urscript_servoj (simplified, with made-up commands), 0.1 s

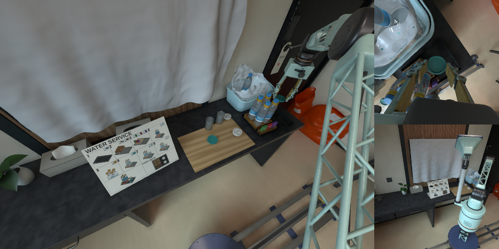R joints -2 63 53 0 65 -3, 1066 34 177, -2 0 -100, 8 -100 0, 67. Torso joints 124. Base. Camera 49 245 820, 58 30 -76, 46 -89 0
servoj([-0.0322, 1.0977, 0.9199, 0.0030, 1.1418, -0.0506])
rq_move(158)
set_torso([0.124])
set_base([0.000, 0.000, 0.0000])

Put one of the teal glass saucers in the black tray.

servoj([-0.0332, 1.1373, 0.9566, -0.0005, 1.0490, -0.0489])
rq_move(163)
set_base([0.000, 0.000, 0.0001])
